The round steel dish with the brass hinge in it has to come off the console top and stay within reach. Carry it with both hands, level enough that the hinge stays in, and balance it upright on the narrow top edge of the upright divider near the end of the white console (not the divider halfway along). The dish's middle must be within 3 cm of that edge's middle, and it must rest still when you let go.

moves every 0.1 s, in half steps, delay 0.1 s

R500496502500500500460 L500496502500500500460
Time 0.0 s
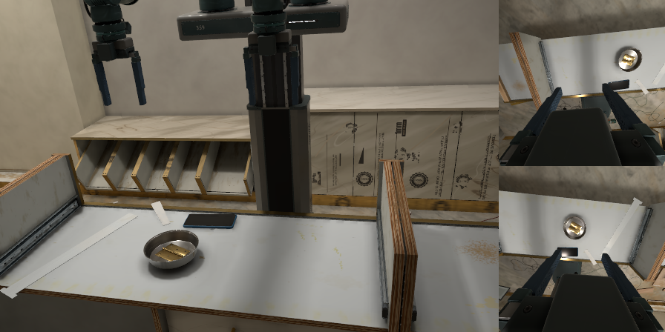C525 R419567491500600500403500523080e426504515 L505567467499600500403499523080e512504493

R500496504498500500500 L490496505498500502500
R500496504496502500500 L475496508498502504500
R497496508492506497500 L451496514496504506500
R495494510488508497500 L426494520491506507500
R493494511484510497500 L407494526489508511500
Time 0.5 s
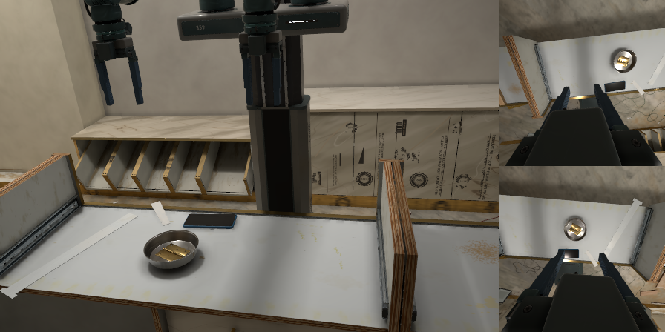C525 R418567492502600495404503526053e425504519 L495567469495600496403496525040e505504497

R493492511484510497500 L401492528489508513500
R493492511484510497500 L401492526489508513500
R493490509484510497500 L402492524489508511500
R493490509482510496500 L399490526489508513500
R493488511484510499500 L401488526489508513500
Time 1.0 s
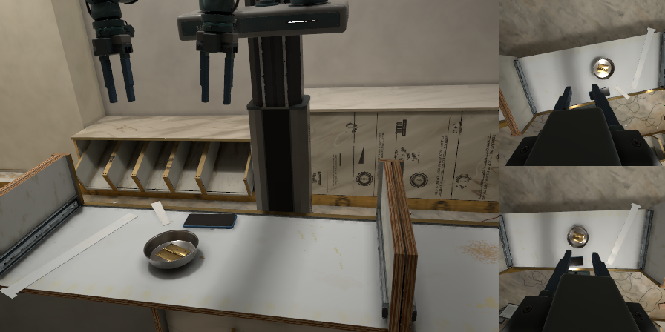C525 R416565494503598480407510534040e423504531 L468565476484598487406489533040e489504508

R495488512484512499500 L403488526491508513500
R495486512484510497500 L405488526491508511500
R495488510486508497500 L422488521491508509500
R495490508490506497500 L444490515493506507500
L471492510
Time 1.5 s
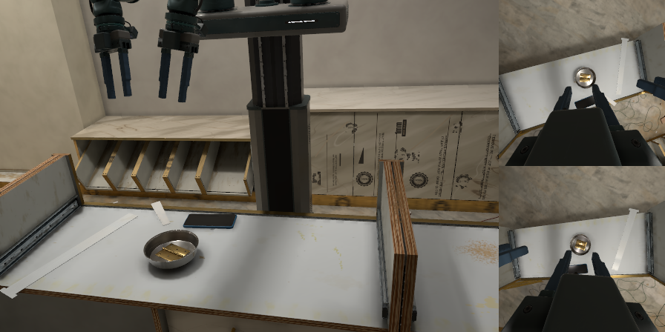C525 R415563496504594467410517540040e422504540 L446563481474595481410484540040e475504516

L490494505
L500496502500500502500
R502496502
hold
hold
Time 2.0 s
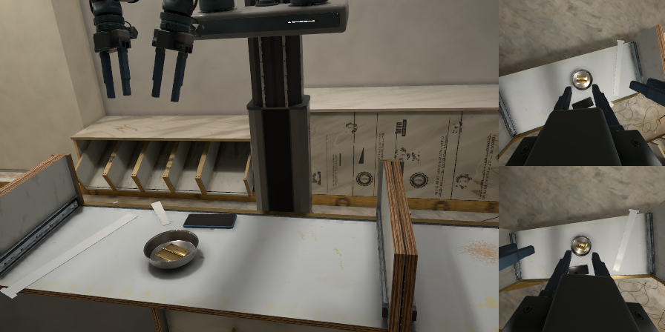C525 R414563496504594467410518540040e422504541 L445563482473594481410483541040e474504516

hold
R502500502 L502500502
R502506502e502510498 L502506502e500510500
R502514502e502518498 L502514502e498518500
R502520502e502524500 L502520502e498524500
R502528502e500532500 L502528502e498532500
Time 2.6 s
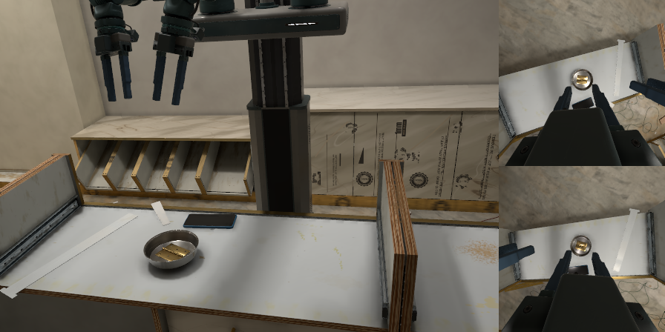C525 R415566496504594467410517540040e422507541 L445566482473594481410483541040e474507517

R502534502e500538500 L502534502e498538498
R500540502e500542498 L500540502e498542498
R500544502e500544496 L500546502e496544496
R500550502e501544492 L502552502e494544496
R502554502e501544490 L502554502e495544494
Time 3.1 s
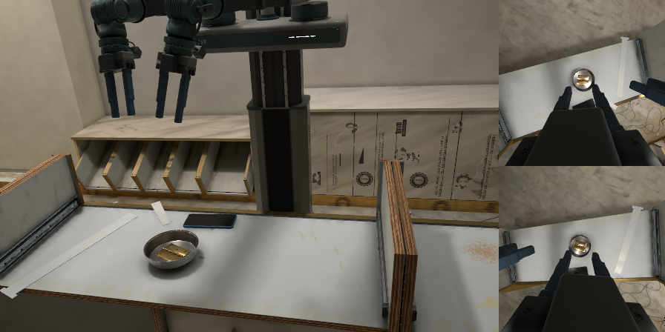C525 R414578496503595468410517540040e422519540 L445578482474595481410483541040e474519516

R502552502e503544494 L502552502e494544496
R502552502e502544496 L502554502e496544498
R502550502e500544498 L502552502e498544498
R502550502e500544498 L500550502e498544498
R502552502e500544498 L500552502e498544498
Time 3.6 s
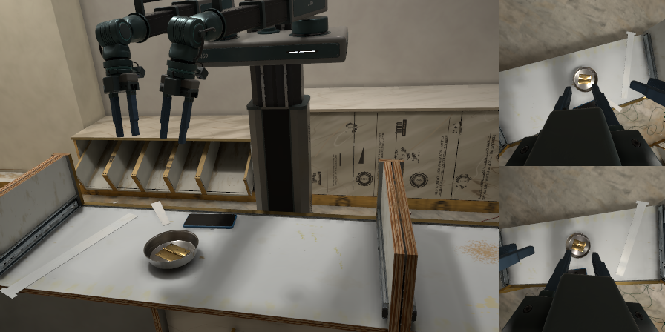C525 R415591496503595468410517541040e422531540 L445591482474595481410483540040e474531516

R500552502e500544496 L502552502e498544498
R500552502e500544498 L502552500e498544498
R502552502e500544498 L502552500e498544498
R502552502e502544498 L502552502e498544498
R502550502e502544500 L502550502e500544500
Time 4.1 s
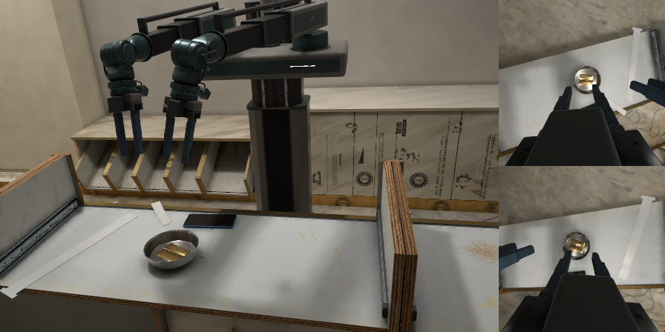C525 R415603496503595468410517541040e422543540 L445603482474595482410483540040e474543516

R500550502e500544498 L500550502e498544500
R500552502e500544498 L500552502e498544498
R502552502e500544496 L502552502e496544498
R502552502e502544496 L502552502e498544498
R502552500e500544496 L502552502e498544498
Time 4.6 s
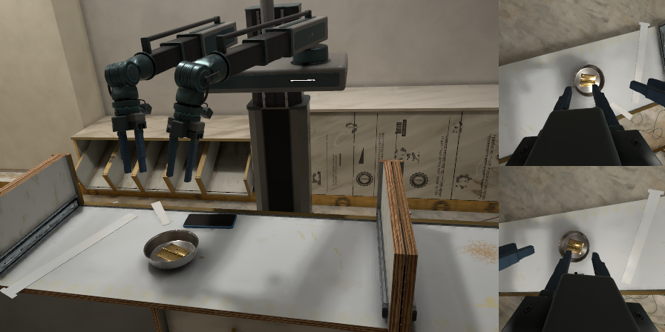C525 R415616496503595468410517541040e422556540 L445616482474595481410483540040e474556516

R500552500e500544496 L502552502e496544498
R500552502e500544498 L500552500e498544498
R502552502e502544500 L500552500e498544498
R502550502e502544500 L502552502e498544498
R502550502e502544500 L502550502e500544500
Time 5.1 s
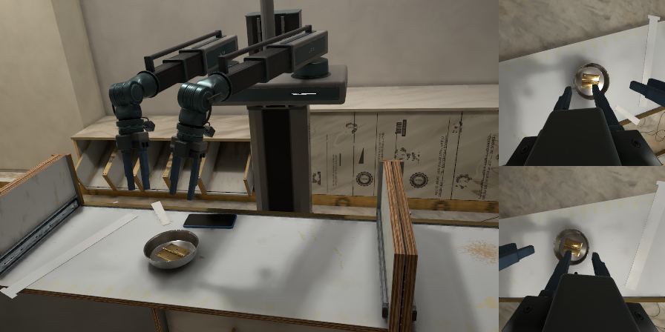C525 R415628496503595468410517541040e422569540 L445628482474595482410483540040e474569516

R500552502e500544498 L502552502e498544500
R500552502e500544498 L502552502e498544498
R500552502e500544498 L500554502e498544498
R502552502e502544500 L500552502e498544498
R502552502e502544498 L500552502e498544498
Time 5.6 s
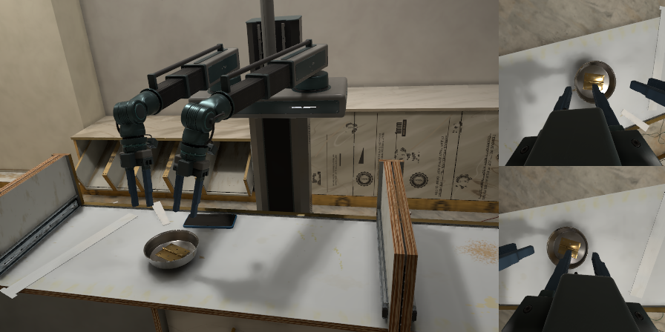C525 R415641496503595468410517541040e422581540 L445641482474595482410483540040e474581516

R502550500e502544498 L502550500e500544500
R500550500e500544498 L502550500e500544498
R500550502e500544500 L502550502e500544500
R502546502e502544502 L502546502e500544500
R502540502e502544504 L500540502e502544502
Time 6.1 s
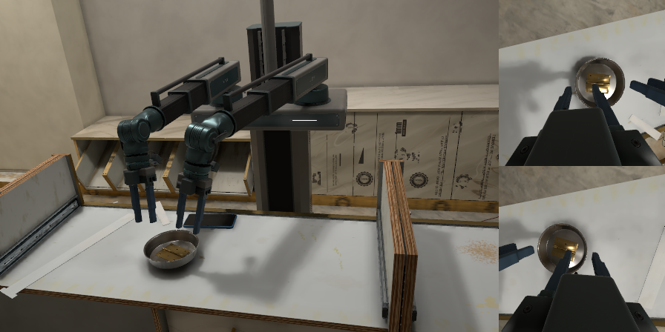C525 R415653496503595468410517540040e422593540 L445653482474595481410483541040e474593516

R502532502e502538504 L502532502e502538502
R500522502e500526502 L502522502e500526500
R500512500e500516500 L502512500e498516498
R500504500e500510500 L500506500e498510498
Re502502500 Le498502500
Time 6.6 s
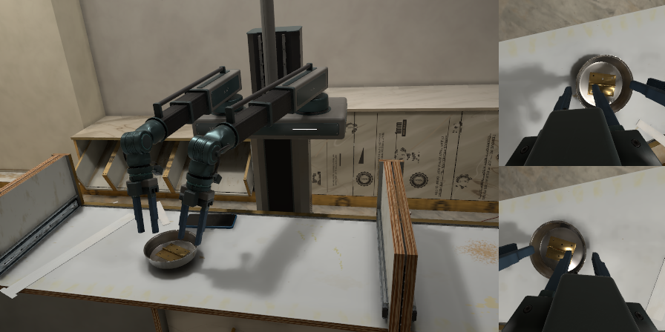C525 R415660496504594467410518540040e422600540 L445659482473594481410483541040e474600517

hold
L500498502
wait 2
R502500502 L500502502
R502512502e502516500 L500512502e498516500
R500528502e502532500 L500528502e498532500
R500540502e500542498 L502540502e498542500
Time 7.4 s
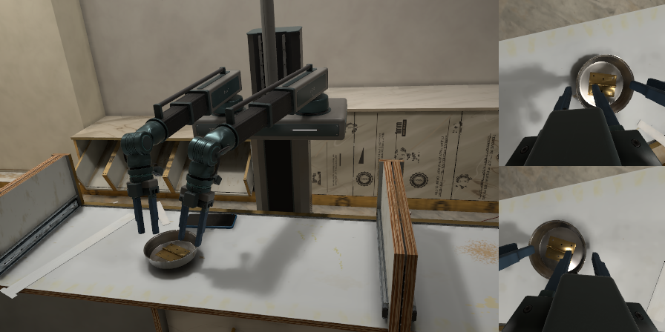C525 R415662496504594467410518540040e422603541 L445662482473594481410483541040e474603516

R500542502e500546500 L502542502e500546500
R502532500e502538500 L502534500e500538500
R502516500e502520500 L500516500e498520498
hold
hold
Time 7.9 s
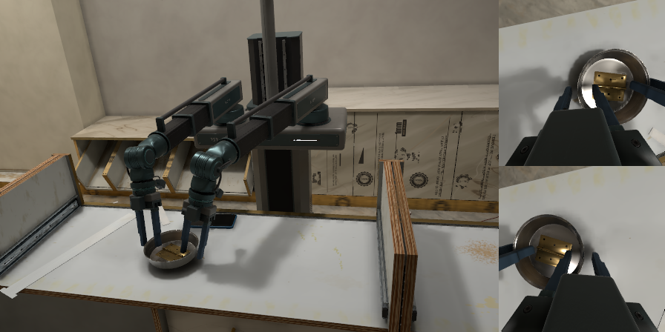C525 R415670496504594467410518540040e422611540 L445670482473594481410483541040e474611516

hold
R500496502
R500496502500500500460 L502496502500500500460
L504496502
R502496502 L508496503
hold
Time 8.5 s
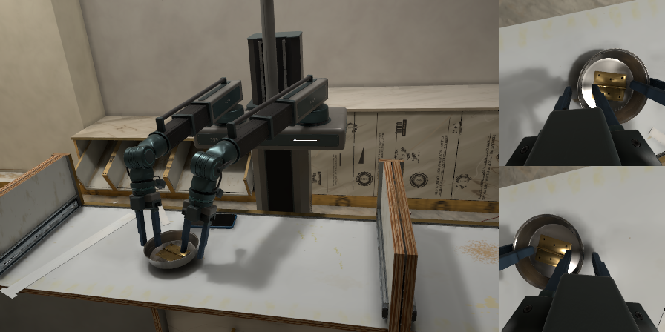C525 R415670496504594467410518540040e422611541 L445670482473594481410483541031e475611517

L504496502
hold
hold
hold
R502496500500500502500
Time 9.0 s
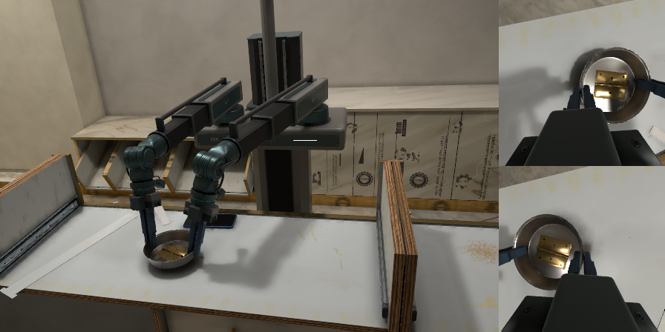C525 R415670496504594467410518541007e421611541 L446670482472594481410482541007e476611517

hold
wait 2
R502490502e506494499 L500490502e494494501
R504478502e506484499 L500480502e494484501
R504468502e506472499 L500468502e492472501
R502458502e504464498 L500458502e494464501
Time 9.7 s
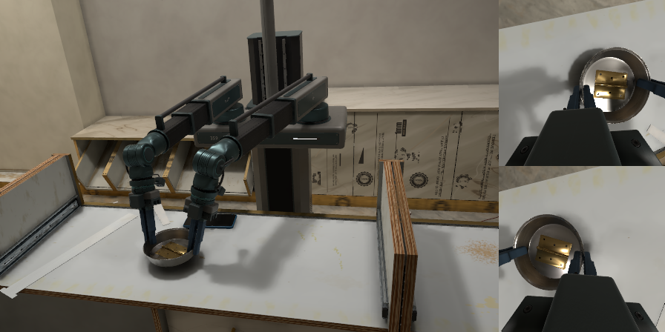C525 R415667496504594467411518541007e421608541 L446667482472594481411481541007e476608517

R502448500e504458500 L498450502e494458503
R502440502e504454504 L498442502e497454506
R504440502e505456506 L500440502e499456506
R504440502e506456503 L500440502e498456504
R502440500e504456500 L500440500e498456504
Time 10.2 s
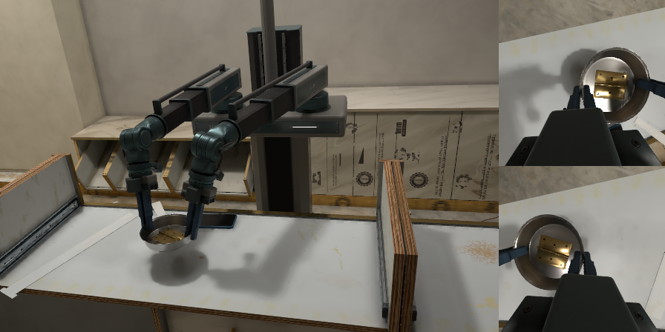C525 R415656496504594465411519540006e421598542 L446656482471594480411481541007e476598517

R502440500e504456500 L500442500e496456502
R502442502e504456498 L500442502e494456501
R502442502e504456498 L500442502e494456501
R502442502e504456498 L500442502e494456501
R502440502e506456501 L500440502e496456504
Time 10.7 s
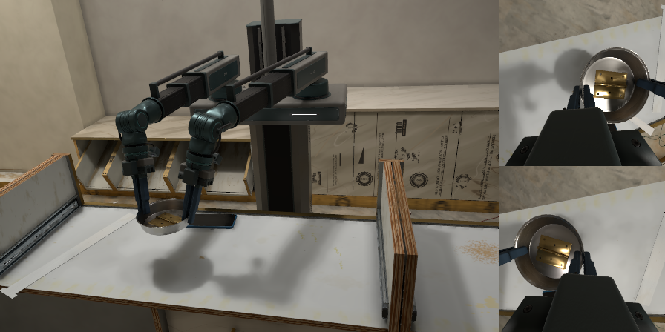C525 R415642496504594465411519540006e421583542 L446642482471594480411481541007e477583517

R502440502e506456501 L500442502e494456501
R502440502e506456501 L500440502e494456501
R504442502e506456499 L500444502e494456501
R504442502e506456499 L500442502e494456501
R502442502e506456499 L500442502e494456501
